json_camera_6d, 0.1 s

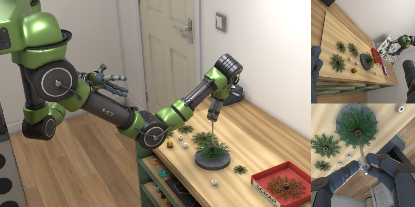R 216 46 1559, -23 86 46, -34 37 -86, 10, tips 0 -14 145, 12 13 146, -12 12 146. L -137 -77 1806, 98 21 -6, 3 -38 -92, 126, tips 0 75 145, 12 -74 147, -12 -74 147. Base. Camera 1005, -6 -88 -48
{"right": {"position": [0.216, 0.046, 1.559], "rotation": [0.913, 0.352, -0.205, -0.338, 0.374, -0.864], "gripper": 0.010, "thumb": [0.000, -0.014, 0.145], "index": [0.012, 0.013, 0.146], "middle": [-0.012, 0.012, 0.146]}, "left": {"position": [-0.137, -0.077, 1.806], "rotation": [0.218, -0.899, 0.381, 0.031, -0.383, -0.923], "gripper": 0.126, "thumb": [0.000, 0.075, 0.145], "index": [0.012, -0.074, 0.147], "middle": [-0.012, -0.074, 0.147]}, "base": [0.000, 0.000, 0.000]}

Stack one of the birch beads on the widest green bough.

{"right": {"position": [0.220, 0.093, 1.584], "rotation": [0.915, 0.347, -0.207, -0.338, 0.378, -0.862], "gripper": 0.000, "thumb": [0.000, -0.007, 0.142], "index": [0.012, 0.007, 0.144], "middle": [-0.012, 0.006, 0.144]}, "left": {"position": [-0.137, -0.077, 1.805], "rotation": [0.218, -0.899, 0.381, 0.031, -0.384, -0.923], "gripper": 0.126, "thumb": [0.000, 0.075, 0.145], "index": [0.012, -0.074, 0.147], "middle": [-0.012, -0.074, 0.147]}, "base": [0.000, 0.000, 0.000]}
